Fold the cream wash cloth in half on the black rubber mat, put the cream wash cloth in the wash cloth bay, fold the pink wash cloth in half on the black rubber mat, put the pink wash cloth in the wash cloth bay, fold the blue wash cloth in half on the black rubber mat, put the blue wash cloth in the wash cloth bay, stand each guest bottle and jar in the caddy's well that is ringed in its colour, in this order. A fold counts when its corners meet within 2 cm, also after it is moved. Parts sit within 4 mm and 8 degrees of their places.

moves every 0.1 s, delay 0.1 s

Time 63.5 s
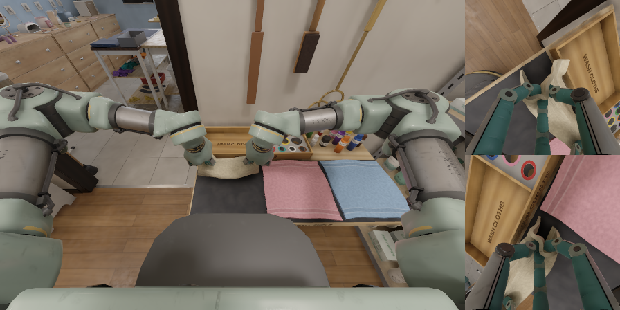C548 R522612342500593537501537407001t500491643i507504642m492498641e591546320 L475612342500593537500463593002t500510644i508496643m493496643e406543317 E500549

R500514484506500500500 L500514484506500500500
R500513484505500500500 L500513484505500501500
R501513484505500500500 L500512485505499501500
R501511485505500500500 L500510485505499500500
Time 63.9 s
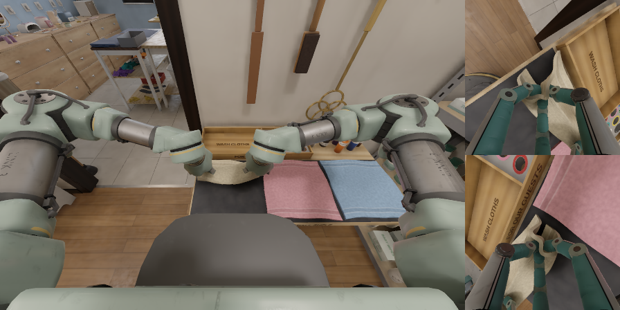C548 R522617338500591542501542409001t500491643i507504642m492498641e590549320 L475617337500591542500458591002t500510644i508496643m493496643e407546318 E500549

R501510486504500500500 L500510486504500500500
R500508487504500500500 L499509487504500500500
R500508488503500500500 L499508488503500500500
R500507489503500500500e494503502 L500506489503500500500
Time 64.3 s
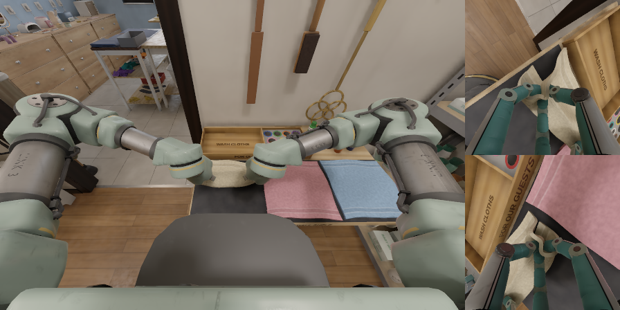C548 R522620334500589546501546411001t500491643i507504642m492498641e589551321 L475620334500589546500454589002t500510644i508496643m493496643e409548319 E500549

R501506490e493497502 L500505490
R501505491502501500500e492492503 L500505491502500500500e508495503
R500504492e491488503 L500504492502500500500e510488504
R500503493502500500500e491487504 L500504493e513484504
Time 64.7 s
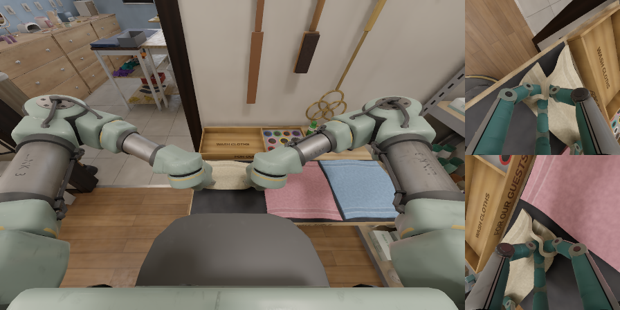C548 R522622331500588548500548412001t500491643i507504642m492498641e586550322 L475622331500588548500452588002t500510644i508496643m493496643e411547320 E500549

R500503493e489487503 L500503493502500500500e514484504
R501502494e491487503 L500502494e512484503
R501501494501500500500e493487502 L499501494e511483503
R501501495e494489502 L499501495e511485502
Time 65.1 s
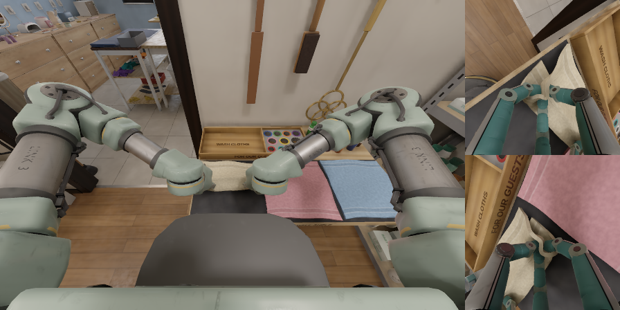C548 R522623330500587549501549413001t500491643i507504642m492498641e583545323 L475623329500587550500450587002t500510644i508496643m493496643e415542321 E500549

Re494493501 Le509488501
R500501497
hold
L499499498
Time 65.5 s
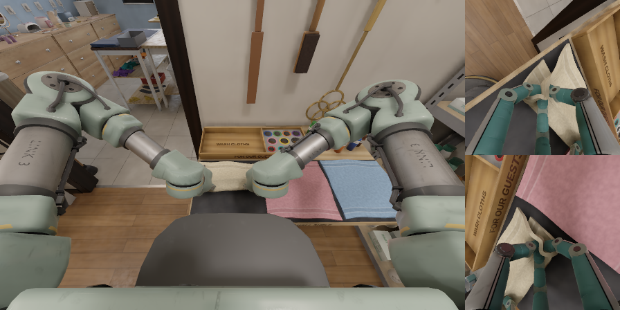C548 R522624329500587550501550413001t500491643i507504642m492498641e581543323 L475624329500587550500450587002t500510644i508496643m493496643e418539322 E500549

hold
hold
L500499499
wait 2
Rt500517489i477487483m522492484 Lt500481488i475514480m523513481
Rt500503497i492496495m507500496 Lt500495496i491505493m508504494
Rt500487502i510506503m488510504 Lt500512502i510494502m489494502
Rt500481503i517510505m481515505 Lt500518503i517489504m482489504
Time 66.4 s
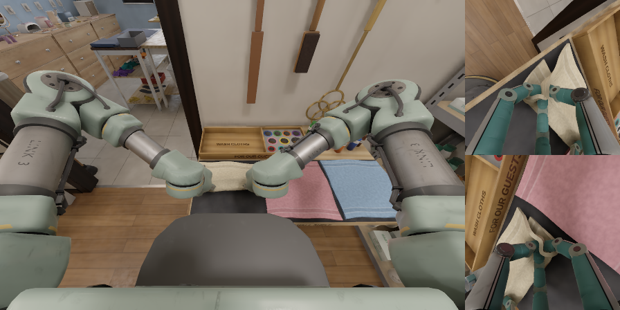C548 R522624329500587550501550413003t500489643i508504642m492498641e581543323 L475623329500587550500450587004t500512644i509496643m492496643e418539322 E500549

Rt500480503i520511505m479516505 Lt500520503i519488504m480488504
Rt500489502i513507503m488512503 Lt500511502i513492503m487492503
Rt500497501i505503501m497505501 Lt500503501i505497501m495497501
Lt500499500m500499500
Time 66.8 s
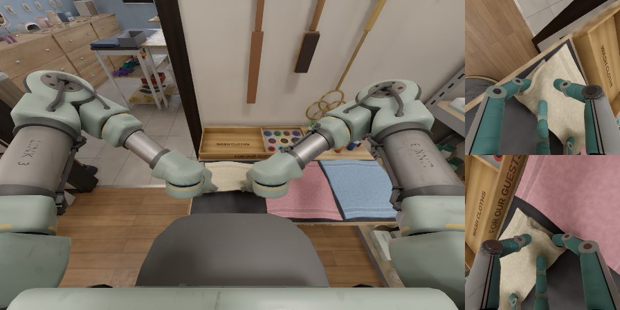C548 R523624329500587550500550413044t500470646i525515647m473514646e581543323 L474623329500587550500450587044t500530647i526485647m474485647e418539322 E500549

Li499500500m501500500
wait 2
R503498499t500499500i501500500m499501500 L497498499t500501500i501500500m499500500
R507498499499500500500t500498500i502501500m498501500 L493498499t500503500i502499500m498499500
R511497499 L489497499499500500500
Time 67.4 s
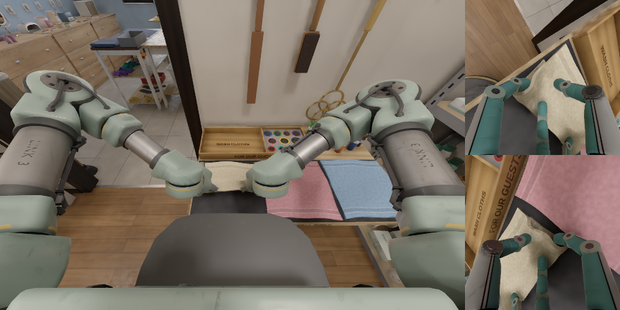C548 R523623329500587550500550413044t500470647i526515647m474515647e582543323 L474623329500587550500450587044t500530647i526485647m474485647e417538322 E500549

R513496499498500500500t500498500m498501500 L488497499497500500500m498499500
R512495499497500500500i501501500 L488496499496500500500
R511495500495500500500t500499500i501501500m499501500 L489495500495500500500t500501500i501499500
R509494501494500500500 L491494501494500500500
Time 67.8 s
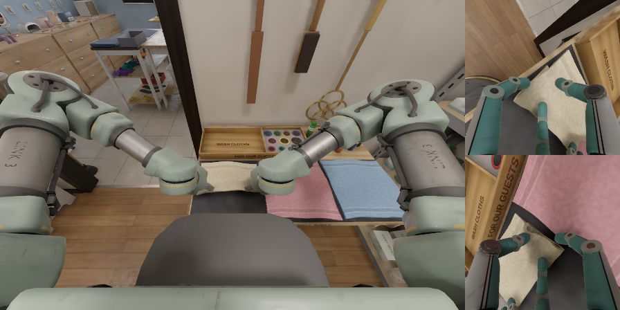C548 R527623329500588547500547412048t500468647i528516647m472516647e588542321 L470623329500589546499454589048t500532647i528484647m472484647e411538319 E500549

R509493502493500500500 L492493502493500501500
R507492502492500500500 L493491502492500501500
R506491502491500500500 L494490502491500500500
R504490502491500500500e510489494 L496490502491500500500
